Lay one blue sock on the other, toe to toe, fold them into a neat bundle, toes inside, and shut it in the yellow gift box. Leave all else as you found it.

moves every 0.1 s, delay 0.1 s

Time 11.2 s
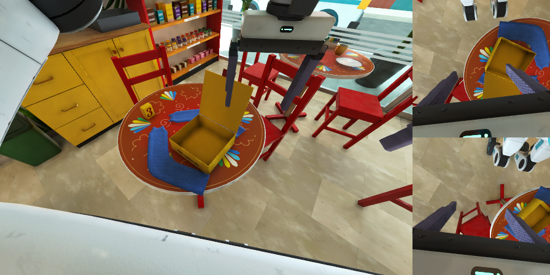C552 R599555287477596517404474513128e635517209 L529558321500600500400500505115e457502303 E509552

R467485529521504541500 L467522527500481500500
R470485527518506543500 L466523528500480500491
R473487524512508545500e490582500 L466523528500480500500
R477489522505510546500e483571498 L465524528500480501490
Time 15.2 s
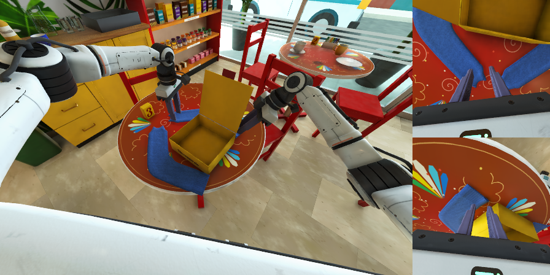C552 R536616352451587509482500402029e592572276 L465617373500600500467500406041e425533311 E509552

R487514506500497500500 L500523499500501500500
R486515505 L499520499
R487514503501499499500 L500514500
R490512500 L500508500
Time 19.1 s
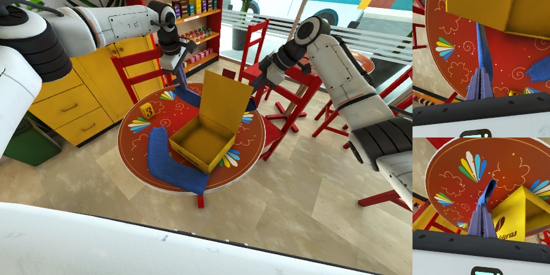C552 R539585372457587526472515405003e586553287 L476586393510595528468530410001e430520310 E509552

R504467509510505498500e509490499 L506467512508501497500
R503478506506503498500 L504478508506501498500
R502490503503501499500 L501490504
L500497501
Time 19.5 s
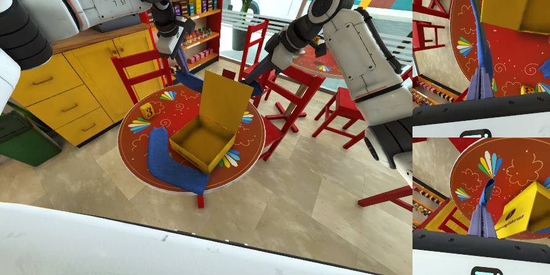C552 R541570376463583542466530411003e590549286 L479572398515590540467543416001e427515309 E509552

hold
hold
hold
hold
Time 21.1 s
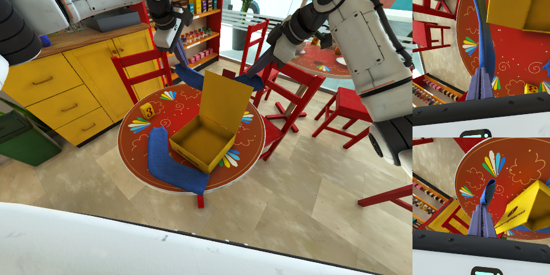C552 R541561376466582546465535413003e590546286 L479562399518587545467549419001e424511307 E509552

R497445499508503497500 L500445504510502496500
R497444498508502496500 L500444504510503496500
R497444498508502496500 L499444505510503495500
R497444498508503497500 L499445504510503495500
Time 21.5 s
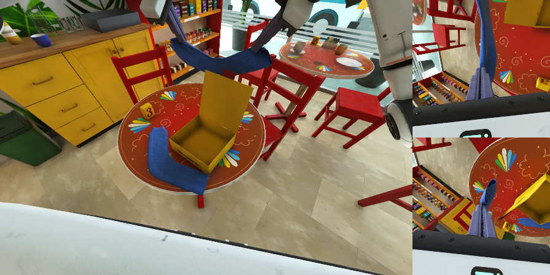C552 R539537375472577557465547419003e588534288 L479538401526579556468562428001e420504303 E509552

R496447495508503498500 L498447502508503496500
R493452490506503498500 L497451498506503497500
R488464478501505500500 L494461487501505500500
R481475465497506502500 L488472477496506503500
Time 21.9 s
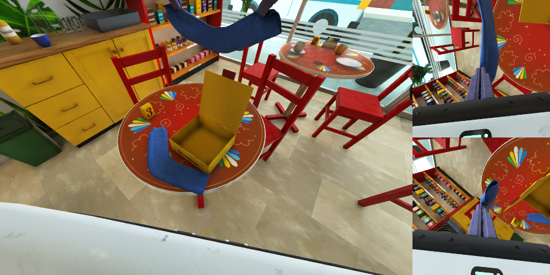C552 R536516370477573564461554425003e585522288 L477517399532573561466568435001e419499300 E509552

R475486456494507503500e497483497 L484484471492507505500e499486491
R473494453492507504500e502478494 L482492467489507506500
R471500452491507505500e505477492 L479499466489507507500
R469506452490507506500e505477491 L478506465489507507500
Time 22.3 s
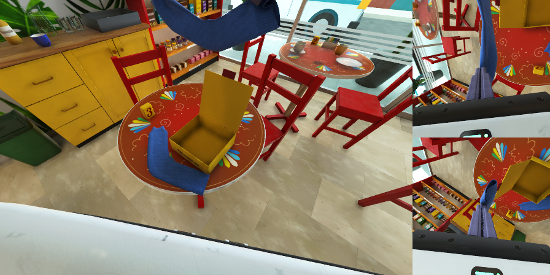C552 R526512353480577560452545425003e584516287 L471512387531582549456558431001e418494297 E509552

R468515453489506507500e504481492 L476515466488506508500
R468523456487505507500e505485492 L475522467488505509500
R469532460485504508500e504494496 L475531469488504509500
R468538461485504509500e501509503 L474537470488504509500
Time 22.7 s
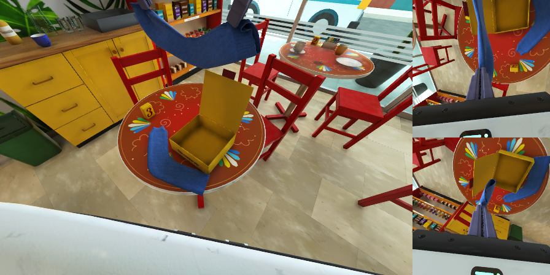C552 R513519333477584549441528424003e586508283 L460520372524592532444540428001e412494294 E509552

R467541462485504510500 L474540471488504509500
R467541463485504511500 L474540471489504509500
R468540463486504512500 L474539470489504509500
R468539463487503512500 L474539470489504509500
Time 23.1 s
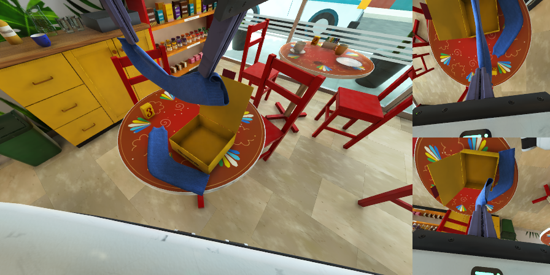C552 R497539314465588531433499426003e585517287 L448539358511598513435518426001e400501291 E509552

R468538464487503512500 L474539471489504510500
R468538465488504512500 L474538471489503510500
R469537466489504512500 L475538472490503509500e487510495
R470536467490503512500 L476537474491503509500
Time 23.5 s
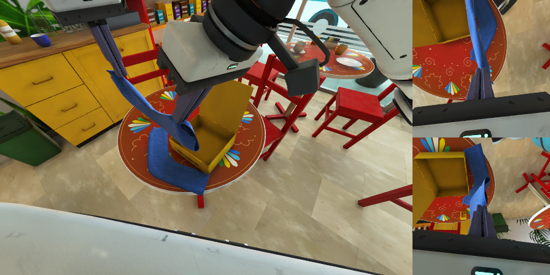C552 R483555299451585518431475432003e584532289 L436556345498600498430497429001e393506289 E509552

R473535469491503511500 L478536475491503508500
R475535472492502509500 L479537477492503508500
R476535474493502508500 L481537478493503508500
R477534474493502508500 L482535479493502507500
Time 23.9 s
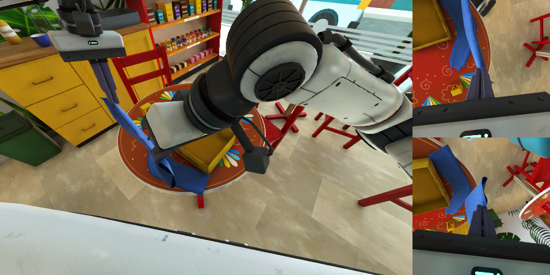C552 R473569288440580511433459438003e582543290 L428570336487598488428482433001e389511288 E509552

R478533475494502508500e495530495 L483534481493502507500
R480531478494502507500 L484533482494502506500
R485524483495502505500 L488526486496501505500
R490516489497501504500 L492517491498500503500
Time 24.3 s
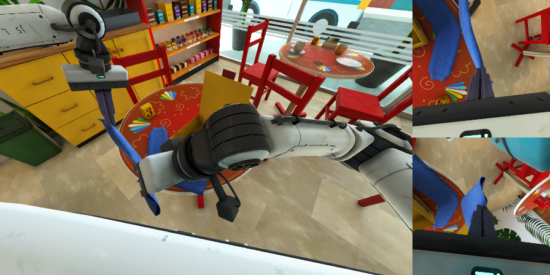C552 R463584277432573506437446445003e579559287 L421586327476595479429468437001e386518287 E509552

R495507495 L497508496
R499502498 L499502499499501500500
hold
hold
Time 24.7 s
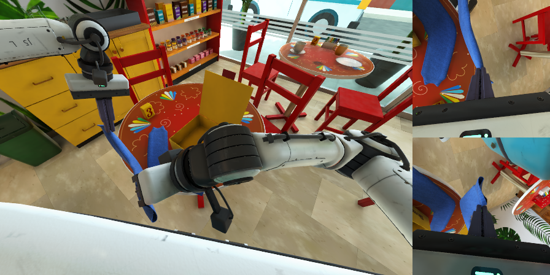C552 R462586275431572506438444446003e579561286 L420588326475594477429466438001e385518286 E509552

hold
hold
hold
hold
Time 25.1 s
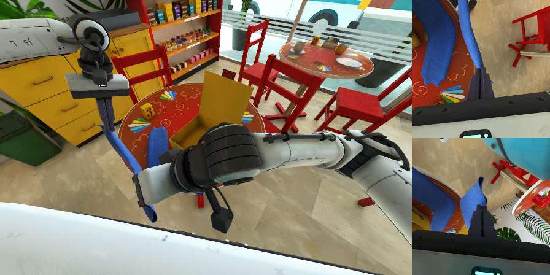C552 R462586275431572506438444446003e579561286 L420588326475594477429466438001e385518287 E509552

R504507504501500499500 L504507504501499500500
R509515509502500497500 L508515509502499500500e507500507
R516522515504500494500 L516521515503500498500e511501511
R523525520507500492500 L522523520504500496500
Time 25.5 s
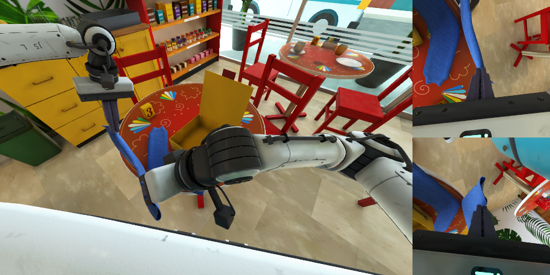C552 R466591279434575508435449444003e582562285 L423593330476595479429468437001e388518290 E509552

R526526523508500490500 L526525523505500494500
R527526524509500489500 L527526523506500493500
R527528523510500488500 L526527523506501493500
R526529521511500487500 L525528523506500493500
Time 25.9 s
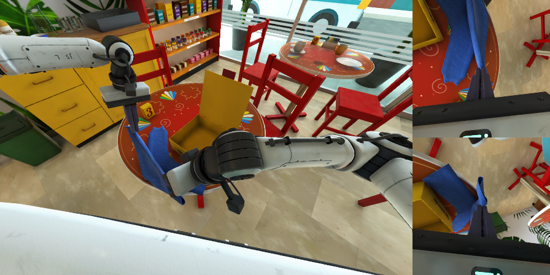C552 R476601288444581517430465438003e586560284 L433603338483598485427478435001e393521294 E509552

R525529521512500486500 L525529522507500493500
R524529521512500486500 L524529521507500493500
R522526520511500487500 L522526519506500493500
R520523518510501489500e497497502 L520523518505500494500
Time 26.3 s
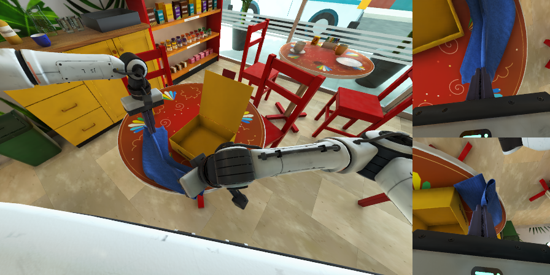C552 R488616298463587533425494434003e587559284 L445617349494600495425492434001e399529300 E509552

R516518514508501492500 L516519514504500496500
R512514510505500495500 L512514510503500497500
R509510506503500496500 L507509507503500498500
R505505503502500498515 L505505505502500499530
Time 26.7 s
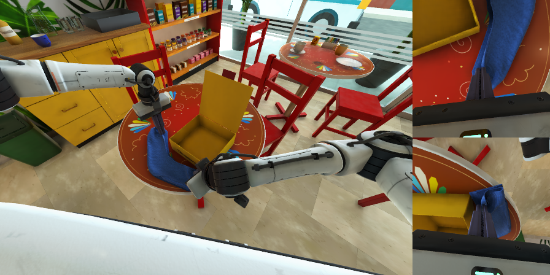C552 R493622303471587541425505434003e587559284 L450623353499600499425498434001e402532302 E509552

R500502499 L502502502
R497501496
R496500496
L500500500
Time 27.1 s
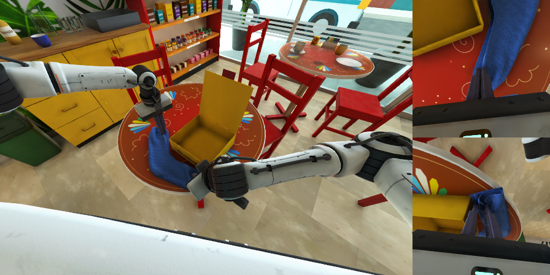C552 R493623302472586542425507434018e586560284 L451624354499600500425500434022e402533302 E509552

hold
R500500500
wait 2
R500496500 L504500503
R500491500 L507499506
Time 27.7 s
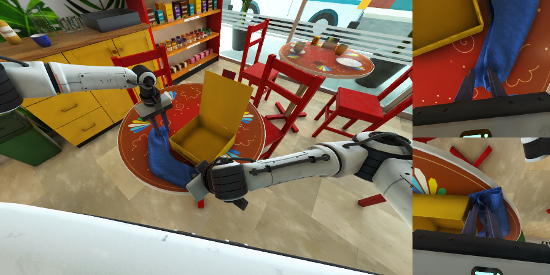C552 R493623302472586542425507434018e586560284 L451624354499600500425500434031e403533303 E509552

R500483499 L510493508
R500475498 L510485509500500500503
R504468496498500499500 L505476507500496500500
R512466493496500497500 L498472503500490500507e499483498
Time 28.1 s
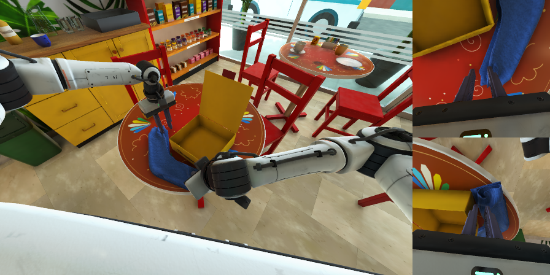C552 R493614301472586542425507434018e586555286 L455620358499600500426500433031e407531304 E509552

R530470490493499495500e520473498 L491479501499478500500e495487497
R546476488490499493500e534473490 L486489501498468501505e496493497
R555481487488499492500e538477483 L484497502498463501500
R557485486487499491500e540481479 L483501502498461500504
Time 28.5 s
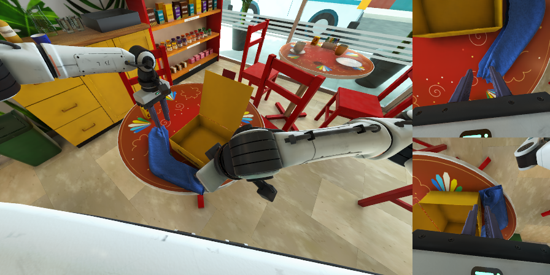C552 R505602298477592533426506433018e594546284 L451612358499600499449498414043e405527303 E509552

R558489485487500491500 L482504501498461500500
R559493485487500490500 L484506501498463500500
R560498485487500490500 L489505501499472500500
R557500486487500491500 L493503501499482500500
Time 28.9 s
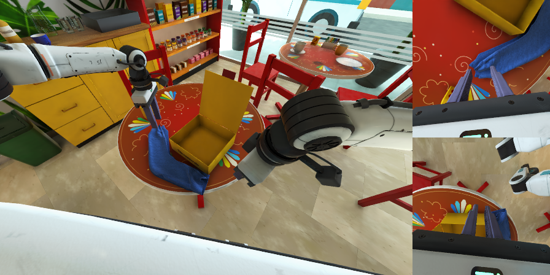C552 R533597290491599513427502431018e614539271 L444614359501600495509495401047e402528302 E509552

R545501488490500493500 L496502500499491500500
R530501492493500495500 L499501500500497500503
R515501497
hold
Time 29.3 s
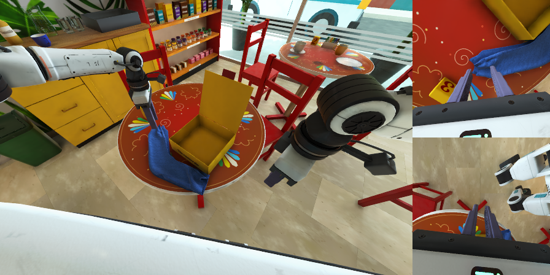C552 R549597286499600501427500431018e621538264 L442614359502600494521494402047e402528302 E509552

R501501500
hold
hold
hold
L499514501500498500500
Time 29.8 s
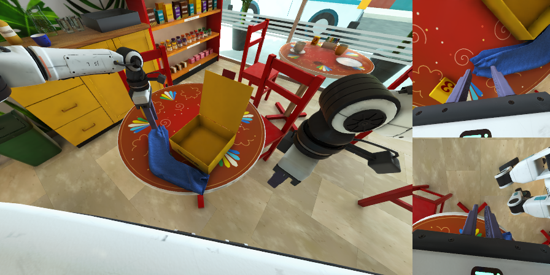C552 R550597286500600500427500431018e621538264 L442614359502600495521494402050e402528302 E509552

L499527502500496501500
L499528502500497501500
L500521501
L500513500
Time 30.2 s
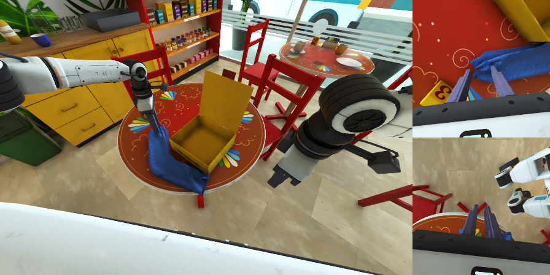C552 R550597286500600500427500431018e621538264 L442625360501600495525495403050e404533303 E509552

L500507500500500500487
L500503499
L500504498500500500474
L500504496
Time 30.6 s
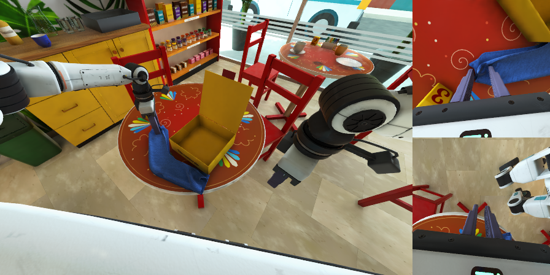C551 R550597286500600500427500431018e621538264 L442626360501600494525494403025e404534304 E509552

L500504495500500500490
L500504493500500500490
L500505493500500500492
L501505492500500500493
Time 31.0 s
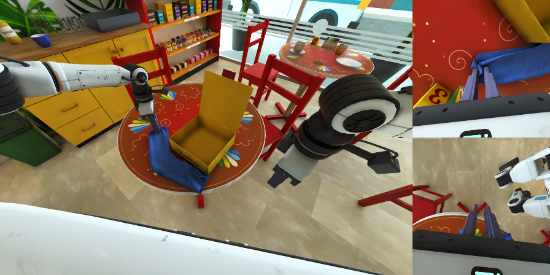C552 R550597286500600500427500431018e621538264 L443626358502600495525495403007e403533303 E509552

L500505492
L500505492
L500505493
hold
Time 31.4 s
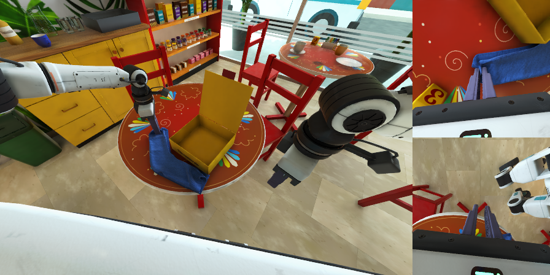C551 R550597286500600500427500431018e621538264 L443626356502600496525496403006e401533302 E509552

hold
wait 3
L500501495500499501500
L500494493501498501500
L500484491503497502500
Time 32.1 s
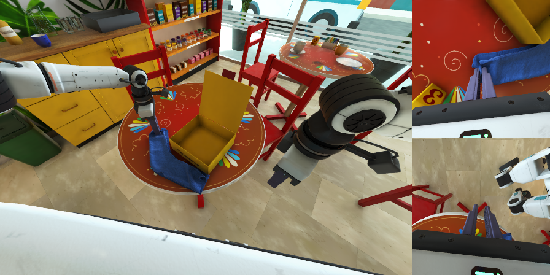C552 R550597286500600500427500431018e621538264 L444625354501600496526496403006e399531300 E509552

L502474488505496502500
L505469482506494502495e485480487
L506469476507494503500e485477485
L507473470508494503500e486482485
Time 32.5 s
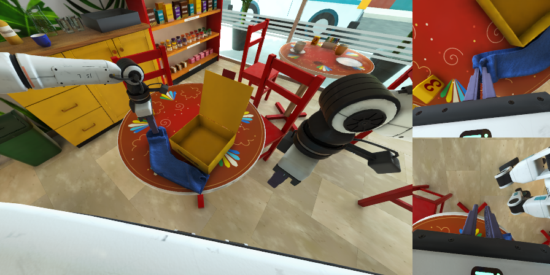C552 R550597286500600500427500431018e621538264 L445614348498600505533505406006e393523295 E509552

L510478466508493503500
L513487464507493504500
L516494463507493504500
L518503464508493504500
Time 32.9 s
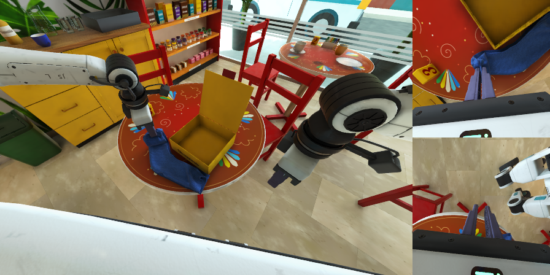C552 R550597286500600500427500431018e621538264 L449606335492599515540517410004e390519291 E509552

L519511467508493504500
L518519472508493504500
L515523478507493504500
L511525484506493504500
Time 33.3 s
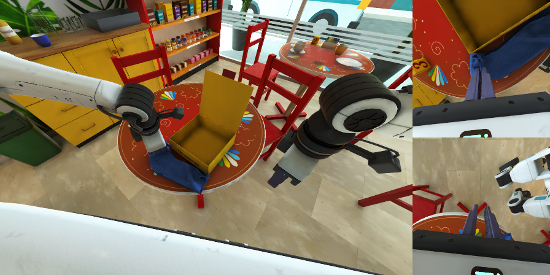C552 R550597286500600500427500431018e621538264 L458611320483595528547533418004e401520300 E509552

L507524490506494504500e530512519
L504519494505496503500e522511513
L503513496503497501500e515507508
L501506498e507504503
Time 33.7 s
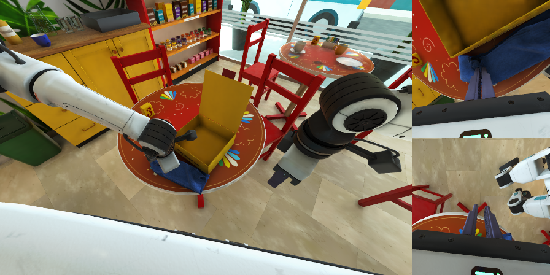C552 R550597286500600500427500431018e621538264 L460620316476591533551541424004e411524305 E509552

hold
hold
hold
L500500502501500500522
